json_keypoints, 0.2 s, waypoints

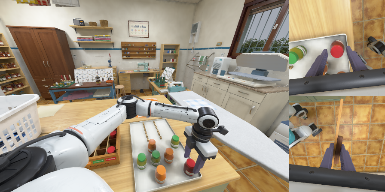R 339 -300 296, 0 -1 -100, 73 -69 0, 19. L 486 113 73, 0 0 -100, -55 -84 0, 58. Base. Head 46 25. Camera 135 66 543, 63 65 -42, 72 -70 0
{"right": {"points": [338.8, -299.5, 416.1, 324.6, -286.7, 296.0, 353.1, -313.6, 296.2]}, "left": {"points": [486.5, 112.8, 193.0, 464.8, 80.4, 72.9, 507.6, 146.1, 73.1]}, "base": [0.0, 0.0, 0.000], "head": [0.798, 0.429]}

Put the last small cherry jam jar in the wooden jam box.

{"right": {"points": [338.6, -299.4, 416.4, 331.4, -293.2, 296.4, 345.9, -307.0, 296.5]}, "left": {"points": [486.3, 112.9, 193.0, 475.6, 97.2, 73.0, 496.6, 129.4, 73.1]}, "head": [0.795, 0.430]}
